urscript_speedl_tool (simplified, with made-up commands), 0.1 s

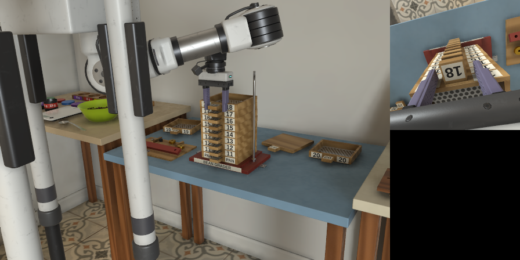R 59 312 1239, -2 100 -4, -82 1 58, 60. Base. Camera 535, -1 30 95, 100 4 0

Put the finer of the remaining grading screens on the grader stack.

speedl(in_tool([0.017, 0.022, -0.116, 0.02, -0.09, -0.04]), a=5)
rq_move(115)
set_base([0.000, 0.000, 0.00])
